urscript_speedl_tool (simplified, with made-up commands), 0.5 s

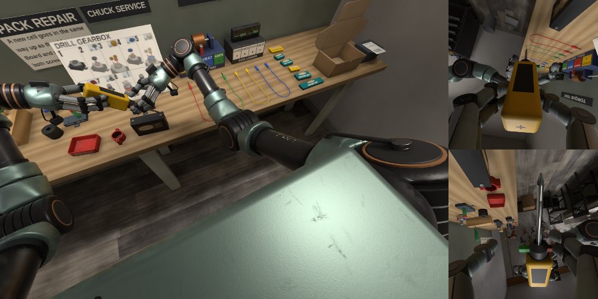R -305 410 422, -78 40 -48, 47 -14 -87, 79, tips 0 -48 146, 12 47 147, -12 51 146. L -359 345 373, 83 37 41, -49 17 85, 36, tips 0 27 145, 12 -26 146, -12 -26 146. Base. Camera 649, 0 87 49, 100 0 0

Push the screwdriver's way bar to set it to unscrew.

right: speedl(in_tool([0.002, 0.053, -0.100, 0.01, 0.00, -0.01]), a=5)
right: rq_move(130)
right: set_thumb([0.000, 0.022, -0.016])
right: set_index([0.000, -0.018, -0.015])
right: set_middle([0.000, -0.003, 0.000])
left: speedl(in_tool([-0.014, 0.111, 0.005, -0.37, 0.90, -0.10]), a=5)
left: rq_move(213)
left: set_thumb([0.000, 0.000, 0.000])
left: set_index([0.000, 0.000, 0.000])
left: set_middle([0.000, 0.000, 0.000])
set_base([0.000, 0.000, 0.000])
